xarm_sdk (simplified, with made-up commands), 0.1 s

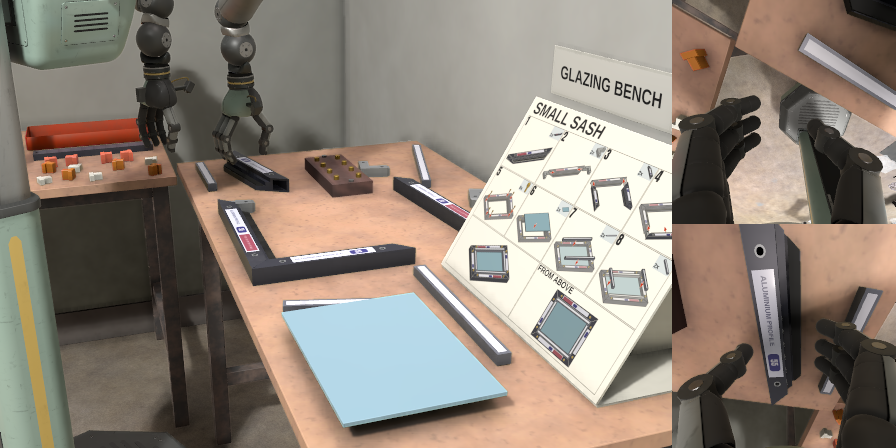R 500 111 64, 1 -1 -100, -98 18 -2, 67, tips 0 -43 145, 23 42 147, 0 41 146, -23 42 146. L 377 262 81, 0 0 -100, 0 -100 0, 50, tips 0 35 145, 23 -33 146, 0 -33 146, -23 -33 146. Base. Camera -523 -1336 548, 62 70 -35, 74 -67 -1
right.set_servo_cartesian([500.0, 110.8, 63.7, -179.1, -0.4, -100.3])
right.set_gripper_position(450)
right.move_thumb(0.0, -43.2, 144.9)
right.move_index(23.0, 41.5, 146.7)
right.move_middle(0.0, 41.2, 146.2)
right.move_ring(-23.0, 41.6, 146.4)
left.set_servo_cartesian([376.9, 262.4, 80.6, 180.0, -0.1, -0.3])
left.set_gripper_position(335)
left.move_thumb(0.0, 34.5, 145.3)
left.move_index(23.0, -32.8, 146.4)
left.move_middle(0.0, -33.0, 146.2)
left.move_ring(-23.0, -33.0, 146.2)
base.move(0.0, 0.0, 0.0)

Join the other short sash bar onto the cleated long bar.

right.set_servo_cartesian([500.2, 106.3, 64.3, -179.2, -0.1, -100.3])
right.set_gripper_position(451)
right.move_thumb(0.0, -43.7, 144.9)
right.move_index(23.0, 41.9, 146.7)
right.move_middle(0.0, 41.5, 146.3)
right.move_ring(-23.0, 42.0, 146.4)
left.set_servo_cartesian([377.0, 257.8, 81.9, 180.4, -0.1, -0.3])
left.move_thumb(0.0, 34.1, 145.0)
left.move_index(23.0, -33.1, 146.3)
left.move_middle(0.0, -33.1, 146.1)
left.move_ring(-23.0, -33.1, 146.2)
base.move(0.1, -1.4, -0.1)
